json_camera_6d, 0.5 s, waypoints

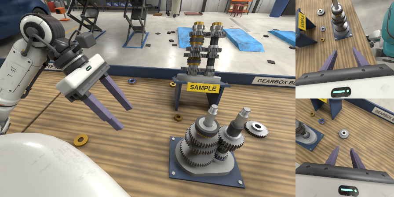R 471 106 354, -14 28 95, 97 -16 19, 47. L -70 47 402, 56 72 42, -25 62 -74, 65. Base. Head 40 40. Camera 455, 0 -76 -65
{"right": {"position": [0.471, 0.106, 0.354], "rotation": [-0.206, -0.945, 0.254, 0.969, -0.160, 0.189], "gripper": 0.047}, "left": {"position": [-0.070, 0.047, 0.402], "rotation": [0.793, -0.307, -0.526, -0.249, 0.625, -0.740], "gripper": 0.065}, "base": [0.000, 0.000, 0.000], "head": [0.701, 0.701]}

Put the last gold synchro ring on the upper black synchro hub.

{"right": {"position": [0.471, 0.106, 0.354], "rotation": [-0.206, -0.945, 0.255, 0.969, -0.160, 0.188], "gripper": 0.047}, "left": {"position": [-0.099, 0.058, 0.410], "rotation": [0.815, -0.335, -0.474, -0.178, 0.633, -0.753], "gripper": 0.065}, "base": [0.000, 0.000, 0.000], "head": [0.701, 0.701]}
